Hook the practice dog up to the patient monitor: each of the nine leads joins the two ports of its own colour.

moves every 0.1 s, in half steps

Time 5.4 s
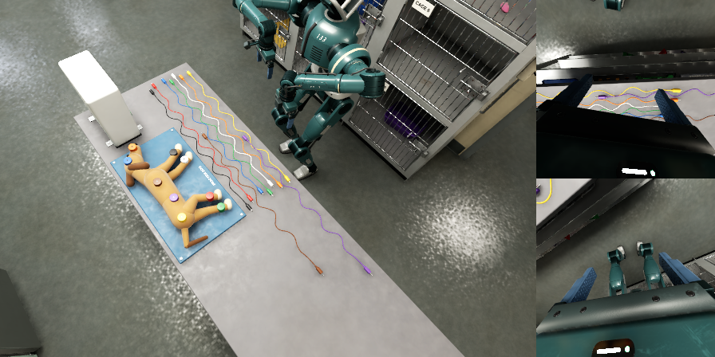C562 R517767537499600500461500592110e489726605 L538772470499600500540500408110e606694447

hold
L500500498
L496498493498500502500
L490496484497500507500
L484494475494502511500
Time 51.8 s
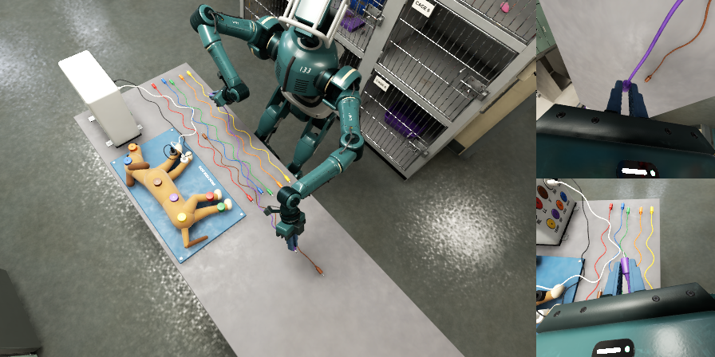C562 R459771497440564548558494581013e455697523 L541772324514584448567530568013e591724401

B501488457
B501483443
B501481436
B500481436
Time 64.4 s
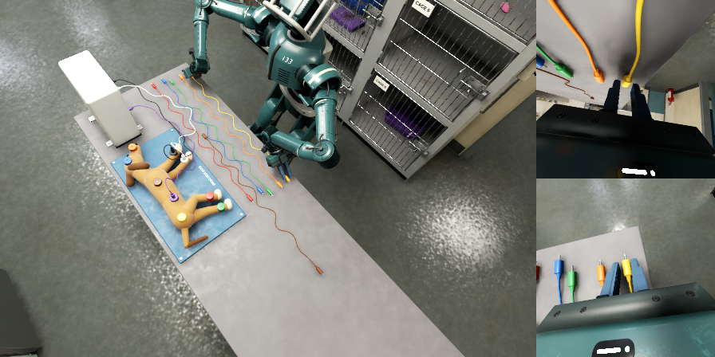C562 R417812571455571555578501563020e445736606 L545812414540571442583500556020e572738401

R500516502 L500514500e490498500
Le494494499
R500506500500500498500 L498502500
hold
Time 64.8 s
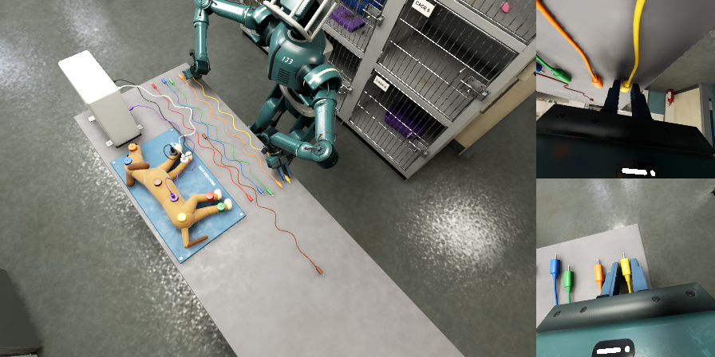C562 R418813571454570555578501563019e444736605 L545814414540571442583500556020e571738401

R500506500500500498481 L500502500500500500480
hold
hold
R502506502
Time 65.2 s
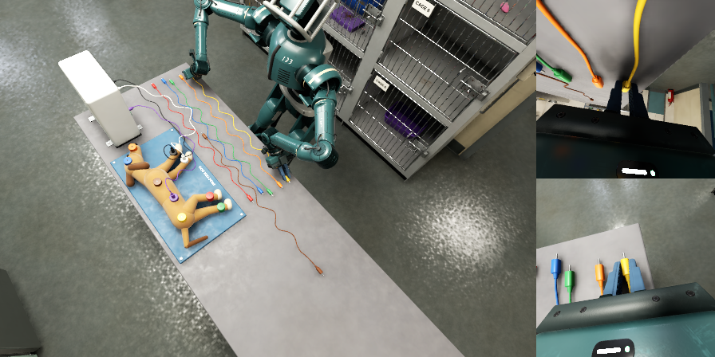C562 R417813571455570555578501563013e444736605 L545814414540571441583501556013e571738401

hold
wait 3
R502494502 L500486500
R500476500500498498500 L498466500
R494444493502492498500 L489432496502494508500
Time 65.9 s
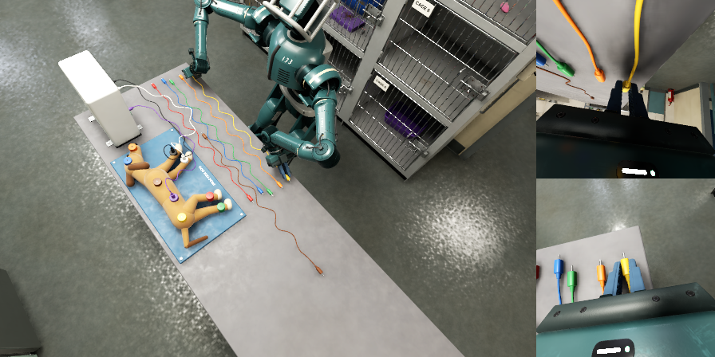C562 R417810571455571554577501564013e445735606 L545809414540571442582500557013e572736401

R490418484504484499500 L480404492502486518500
R484408471504474499500 L468394486502478530500
R480412463506466499500 L459398482504470538500
R475416458506462501500 L455400479505468542500
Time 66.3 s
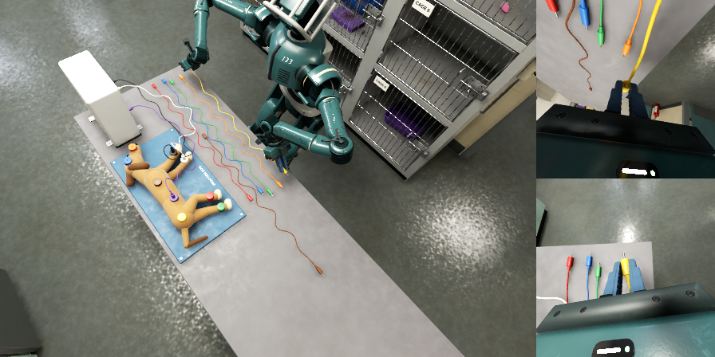C562 R414791565445569546562497578013e447728610 L538787411531581451569517570013e584729401

R473420451506460501500 L450402478505466542500
R468434437506462499500 L436416471505468542500e511472506
R463452424506462499500e490468465 L420432462505468542500
R461478414506462501500e486474452 L406460453505468542500
